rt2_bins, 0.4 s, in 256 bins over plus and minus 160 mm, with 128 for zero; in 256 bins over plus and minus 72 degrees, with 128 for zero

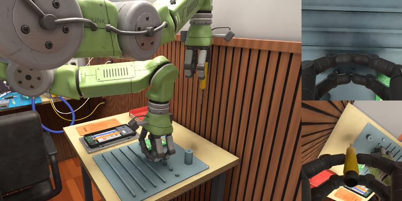R 627 -87 1061, 0 0 -100, -89 -46 0, 11, tips 19 -14 130, 18 13 131, -18 6 130, -18 -6 130. L 486 -62 839, -7 1 -100, 13 99 0, 0, tips 18 7 130, 18 -6 129, -18 -8 130, -18 8 130. Base. Camera 116 -478 1218, 61 72 -34, 76 -65 0

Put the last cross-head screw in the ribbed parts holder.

0 128 128 128 128 128 128 255 128 128 128 128 128 128 128 128 128 128 128 128 127 128 126 128 128 128 255 128 128 128 128 128 128 128 128 128 128 128 128 128 128 128
